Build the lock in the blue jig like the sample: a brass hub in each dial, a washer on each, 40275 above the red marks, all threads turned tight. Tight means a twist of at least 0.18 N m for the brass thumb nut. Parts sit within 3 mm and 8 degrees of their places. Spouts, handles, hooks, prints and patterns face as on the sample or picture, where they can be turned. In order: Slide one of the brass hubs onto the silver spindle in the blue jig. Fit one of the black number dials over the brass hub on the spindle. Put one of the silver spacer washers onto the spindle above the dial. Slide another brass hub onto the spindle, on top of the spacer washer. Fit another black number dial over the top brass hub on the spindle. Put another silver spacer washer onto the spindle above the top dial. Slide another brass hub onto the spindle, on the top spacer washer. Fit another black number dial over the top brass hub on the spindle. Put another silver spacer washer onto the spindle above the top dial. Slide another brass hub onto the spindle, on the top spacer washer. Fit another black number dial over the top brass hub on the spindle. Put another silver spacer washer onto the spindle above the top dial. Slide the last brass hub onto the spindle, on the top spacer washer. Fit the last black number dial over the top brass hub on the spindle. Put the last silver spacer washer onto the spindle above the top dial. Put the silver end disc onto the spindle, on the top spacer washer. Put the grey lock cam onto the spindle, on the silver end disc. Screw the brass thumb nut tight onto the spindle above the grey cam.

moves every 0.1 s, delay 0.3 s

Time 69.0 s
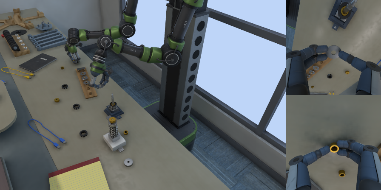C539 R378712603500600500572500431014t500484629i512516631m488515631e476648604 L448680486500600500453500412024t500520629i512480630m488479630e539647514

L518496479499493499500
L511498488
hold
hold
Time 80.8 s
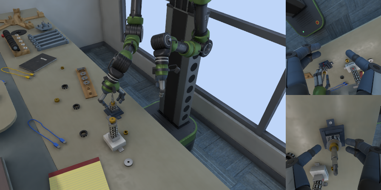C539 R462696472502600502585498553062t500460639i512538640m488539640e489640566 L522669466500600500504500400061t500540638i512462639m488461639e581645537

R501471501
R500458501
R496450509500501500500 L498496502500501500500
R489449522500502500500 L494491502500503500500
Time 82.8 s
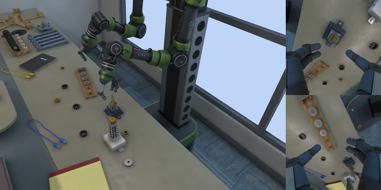C539 R425667542501600500600499506063t500459640i512540641m488539641e492649604 L452685475501600500449500414061t500540638i512462639m488461639e542648513

R484504535501511500500 L430527511500507501500
R489506524501508500500 L436525510500506501500
R494506514 L445522508500505502500
R498504507 L455520507
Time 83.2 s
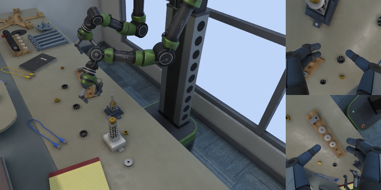C539 R417668558501600500600499490063t500459640i512540641m488539641e494650606 L429694479501600500442500419061t500540638i512462639m488461639e523642510

R500502503500501501500 L467518505500502501500
L478515503
L488511502500501501500
hold
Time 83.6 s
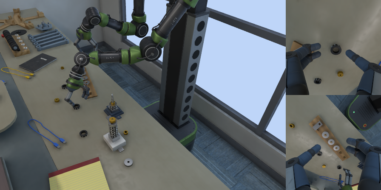C539 R415669561501600500599499486063t500459640i512540641m488539641e495650607 L413701481501600500438500421061t500540638i512462639m488461639e508634509

hold
hold
hold
hold
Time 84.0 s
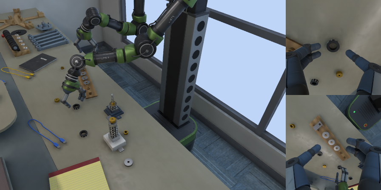C539 R415669561500600500599500486063t500459640i512540641m488539641e495650607 L409704482500600500438500422061t500540638i512462639m488461639e504631509

hold
R501499499 L501500499
R502499499 L502500498
hold
hold
L501499500
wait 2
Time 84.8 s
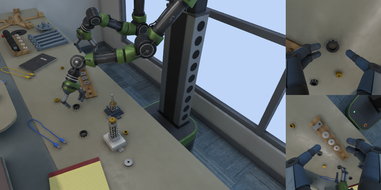C539 R415669561500600500599500486063t500459640i512540641m488539641e495650607 L410704481500600500438500422061t500540638i512462639m488461639e505631509

L502505500t500495493i500505493m500505493
L503512500
L503517500t500495493i500504493m500504493
L503519500t500495496i500504496m500504496
L502516500t500495498i500505498m500505498
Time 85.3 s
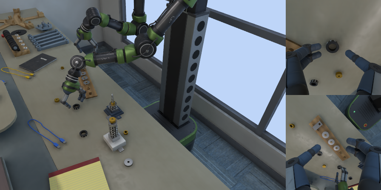C539 R416669561500600500599500486063t500459640i512540641m488539641e495650607 L410706481500600500437500422053t500536633i512466634m488466634e504631509

L502512501t500496499m500505499
L501507500t500495500i500505500m500505500
Lt500495500i500505500m500505500
Lt500495500i500505500m500505500
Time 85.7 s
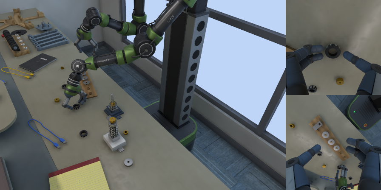C539 R415669561500600500599500486063t500459640i512540641m488539641e495650607 L410711481500600500438500422043t500530630i512471631m488471631e503630508

Lt500495500i500505500m500505500
Lt500498500i500505500m500502500
Lt500499500i500501500m500501500
Lt500497498i500501499m500502499
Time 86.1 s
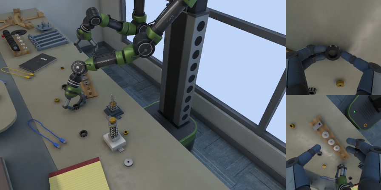C539 R416669561500600500599500486063t500459640i512540641m488539641e495650607 L410712481500600500437500422033t500525630i512476631m488475631e503630508

Lt500495497i500502498m500504498
R501499499 L501498501t500493497i500504498m500505498
R501495495 L501490501
R500493489500499500500 L502480500
R499505476500498500500 L507466499500499500500t500495498
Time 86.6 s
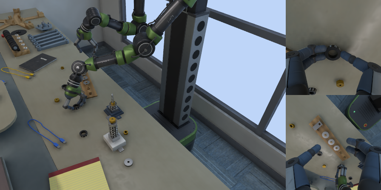C539 R416669561500600500599500486063t500459640i512540641m488539641e495650607 L410712481500600500438500422031t500524629i512477630m488476631e503630508

R499524463500496500500 L515455497500498500500
R499543455500495500500 L531452495501495500500
R499554452500495500500 L546453492501492500500
R499557456 L559457491501490500500
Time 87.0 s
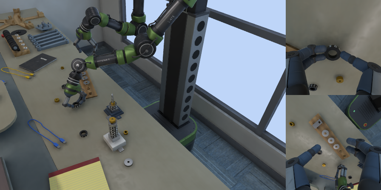C539 R415669557500600500599500487063t500459640i512540641m488539641e492649605 L411706481500600499438499422030t500524629i512477630m488476631e507633509

R499554461 L565460490500488499500
R500547468499498501500 L566463489500487499500
R500540475 L565467489500487499500
R500531483 L561471490500488499500
